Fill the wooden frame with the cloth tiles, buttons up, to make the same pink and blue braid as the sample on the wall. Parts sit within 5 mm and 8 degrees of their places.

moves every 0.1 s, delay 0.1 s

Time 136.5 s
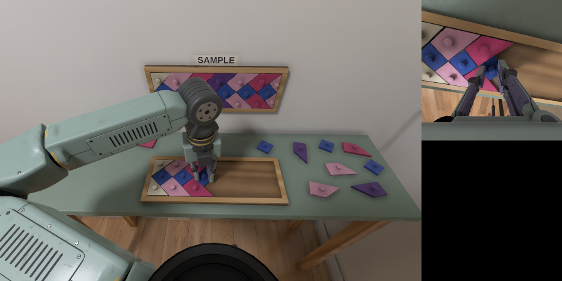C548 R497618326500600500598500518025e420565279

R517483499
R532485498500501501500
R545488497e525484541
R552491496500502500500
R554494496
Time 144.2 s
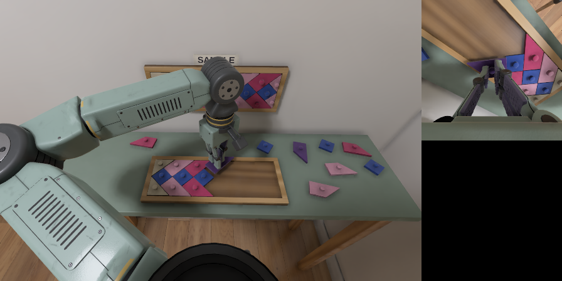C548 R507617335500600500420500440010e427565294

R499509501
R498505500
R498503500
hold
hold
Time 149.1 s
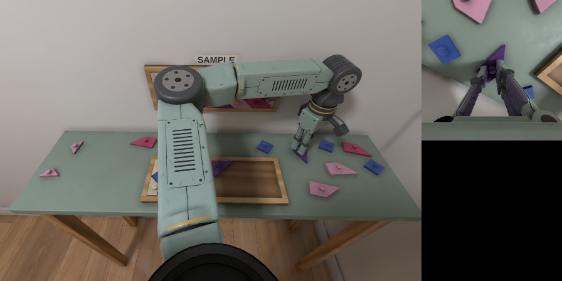C548 R574622355500600500417500444012e486562334

hold
hold
hold
R500496500
R500490500
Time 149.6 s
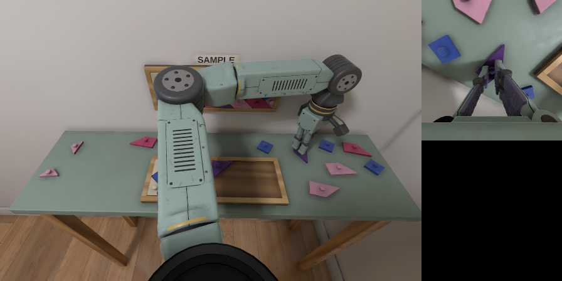C548 R574622355500600500417500444011e486562334

R495483498500498500500
R487478493500494500500
R474477486500489500500
R461480478500484500500
R452486474499481500500
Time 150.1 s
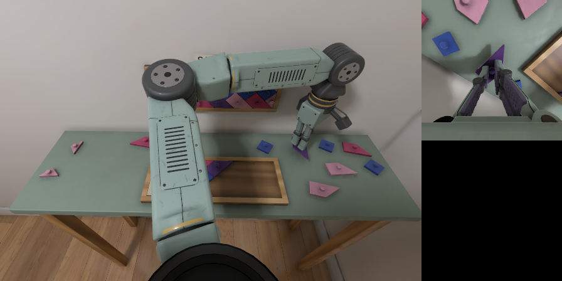C548 R567613351500600501423501436011e476555330

R449491472499479500500
R449495472499477501500
R449497472499477501500
R448499472499477501500
R448500472499477500500
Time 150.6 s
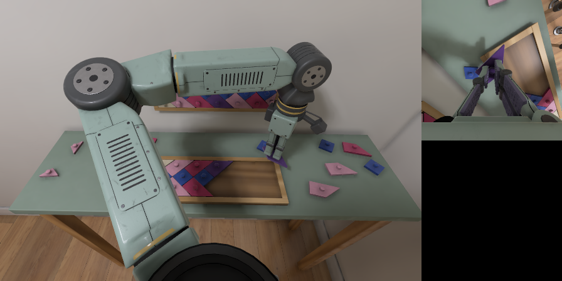C548 R541609336500600501453501412011e451551315

R447502471499476500500
R447504471499476500500
R451506473499478501500
R456507476499481501500
R466508481499486500500
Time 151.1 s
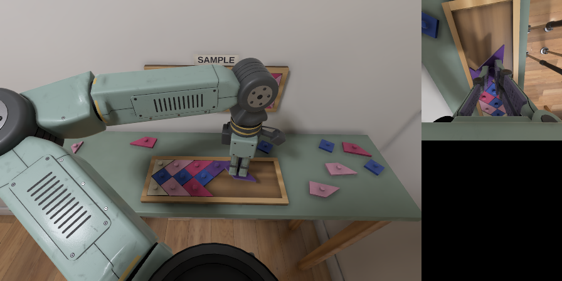C548 R516611322500600501491501400011e429551290

R476509487499490500500
R486507493499494500500
R494504497
hold
hold
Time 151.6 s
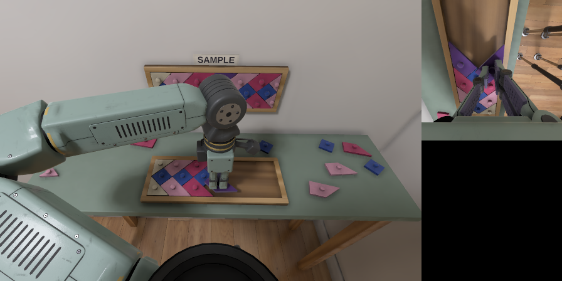C548 R507614317501600500504500400011e424553281

hold
R501508500500502500500
R501516500500503500500
R500517499500503500500
R498511499
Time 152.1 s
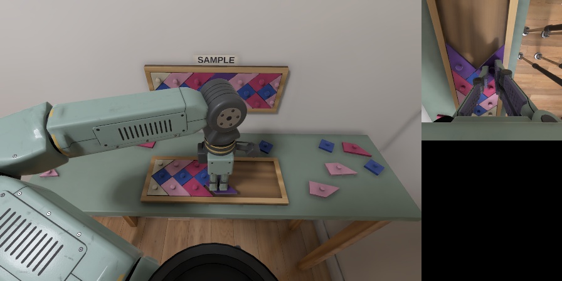C548 R507618317500600499502499400011e423555282

R497505499
R498503500
hold
hold
hold
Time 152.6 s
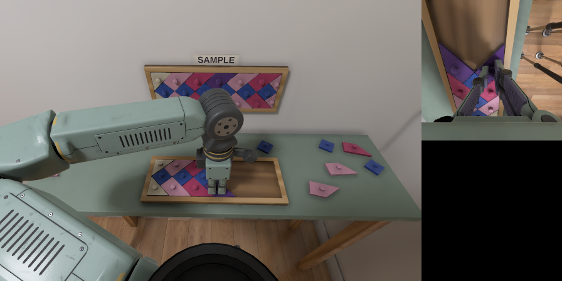C548 R506620317500600499501499400011e423556282

R500500500500500500514
hold
hold
hold
hold
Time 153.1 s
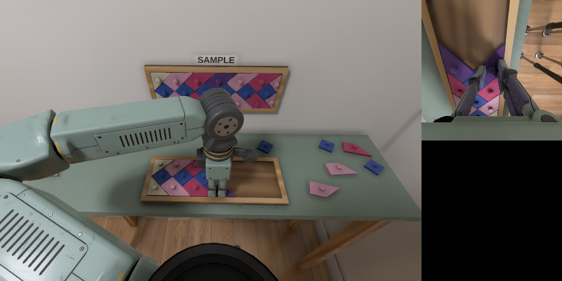C548 R506620317500600499501499400025e423556282

hold
R500497500
R500490500
R503483504500499500500
R510479510
R520481519500498500500
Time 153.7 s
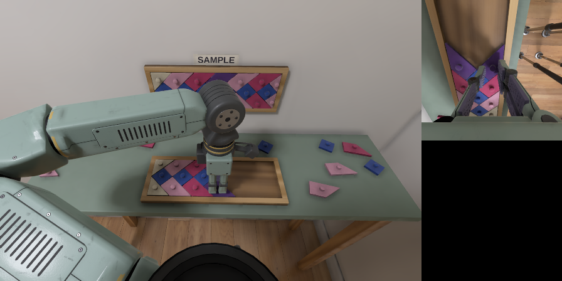C548 R508614319500600500502500400025e424553283

R528487528500496500500
R534491534500495500500
R536495537500495500500
R537498537501496500500
R537500537501495500500
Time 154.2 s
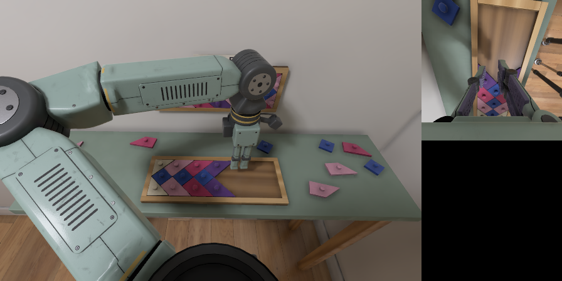C548 R524610336500600499509499400025e440547303

R537503536501495500500
R537506537501495500500
R535509535501495500500
R530511531501496500500
R523512524501497499500
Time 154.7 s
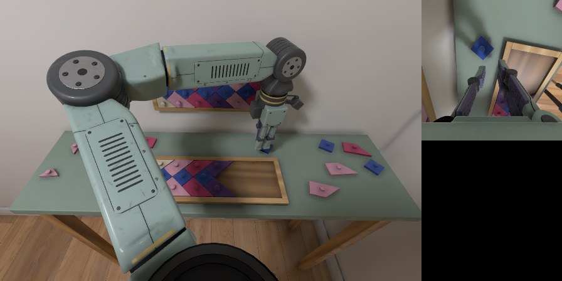C548 R542613353499600499517499402025e459548319

R514513516501498499500
R507511508
hold
hold
hold
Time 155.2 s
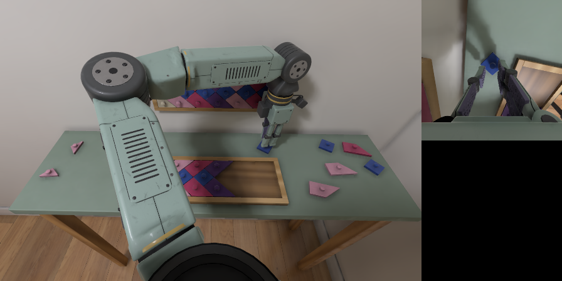C548 R546617358500600500519500402025e463550322

R501507499
R502513499
R502515499
R501510500
R500506500
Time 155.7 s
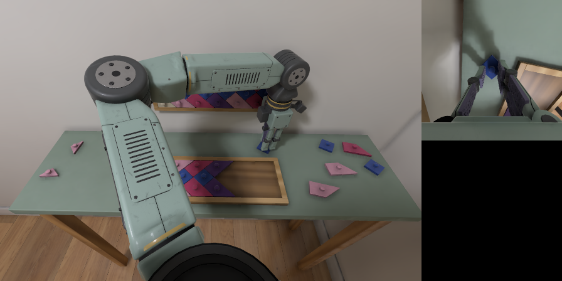C548 R547622357500600500519500402025e463553323

hold
hold
hold
R500500500500500500475
hold
hold
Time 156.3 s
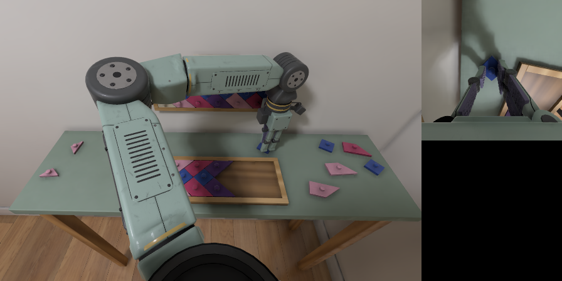C548 R547622357500600500519500402018e463553323

hold
hold
hold
hold
hold
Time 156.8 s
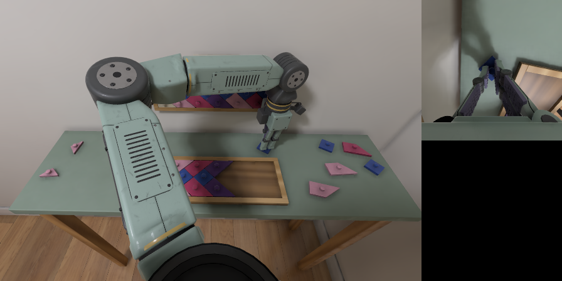C548 R547622357500600500519500402011e463553323

R500496500
R500489500
R497482498
R492477493500501500500
R483476484500503500500
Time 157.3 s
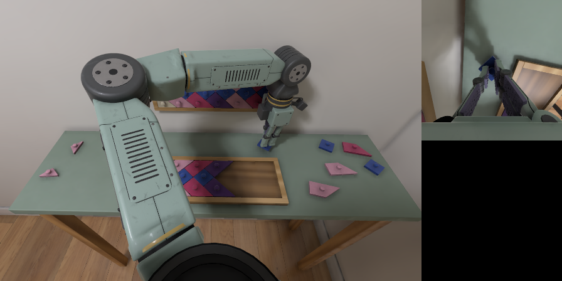C548 R545616356500600500519500402011e462550321

R472479475500505500500e471493479
R464486468499506500500e462510478
R461492465499506501500e459516476
R461497465499506501500
R460501464499507501500
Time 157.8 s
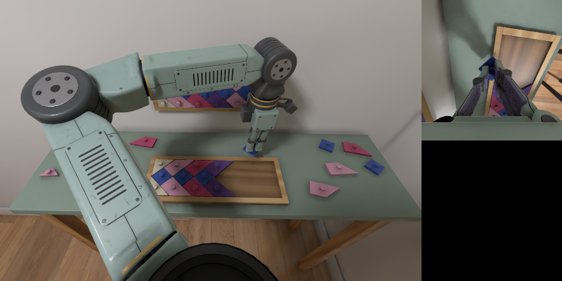C548 R528609341500600501509501400011e443552309

R463505466499506500500
R467508470499505500500
R474509476499504500500
R483510484499503501500
R491509492
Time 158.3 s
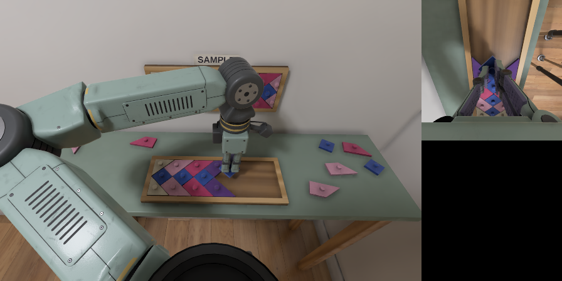C548 R513612327500600500501500400011e429556294

R496505497
hold
hold
hold
R500509500
R500517500500499499500
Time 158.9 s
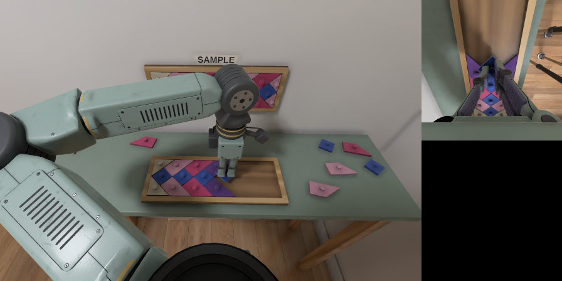C548 R512614326499600500500500400011e429557293

R500517500500498499500
R499510501501499500500
R498505501
R499503500
R499502500
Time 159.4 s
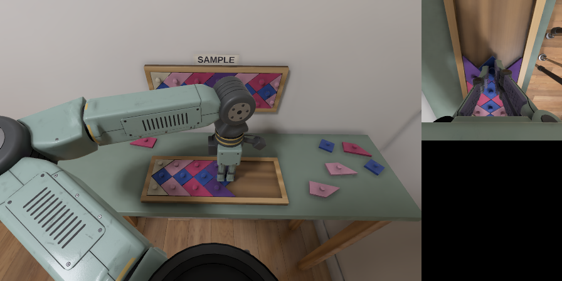C548 R512620326500600501502501400011e428560293

hold
hold
R500500500500500500514
hold
hold
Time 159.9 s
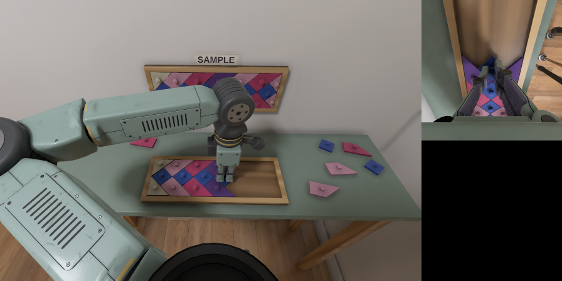C548 R512620326500600500502500400016e428560293

hold
hold
hold
R500496500
R500489500
R506484501
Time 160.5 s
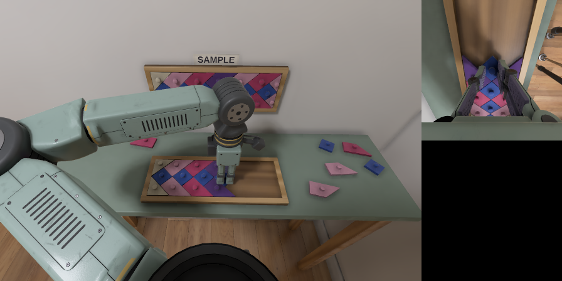C548 R512619326500600500502500400025e428559292

R517482502
R532483503500499500500
R545487505
R554490506
R556494506
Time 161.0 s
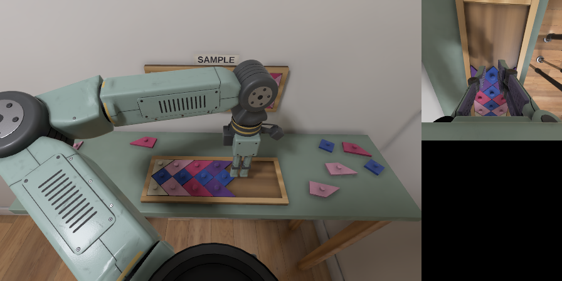C548 R526611328500600501502501400025e441551307

R556497505500499500500
R556498506500499499500
R556499506500499499500
R555500506
R556502506500499499500
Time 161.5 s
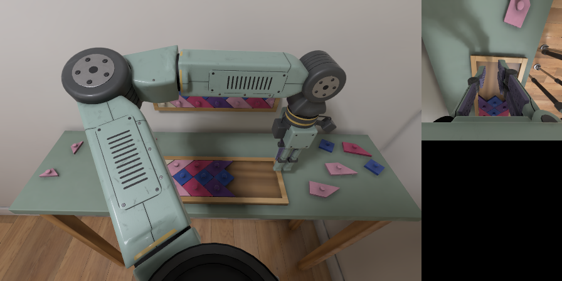C548 R555610331499600500504500400025e468547323

R556503506
R555504506501499499500
R556506506501499499500
R553508506
R545510506
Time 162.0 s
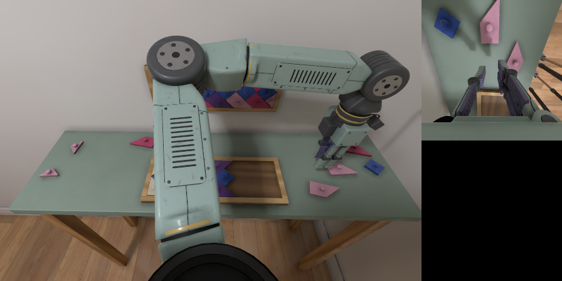C548 R584612334500600500506500400025e496548331

R534511504501499499500
R524512503
R512510502
R504505502500500500500
hold
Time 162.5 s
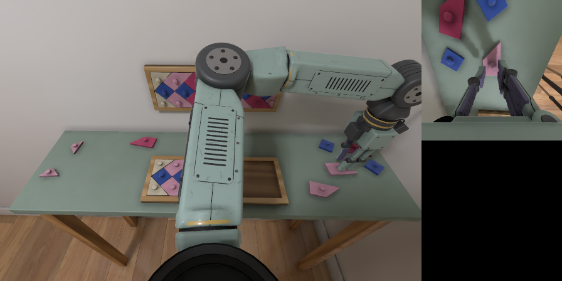C548 R597617336500600500507500400025e507551332

hold
R500507500
R500513500
R500514500
R500510500
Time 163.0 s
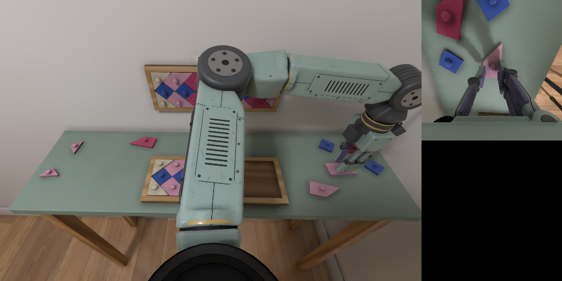C548 R597620336500600500507500400025e507553333

R500505500
R500502500
hold
hold
R500500500500500500475
hold
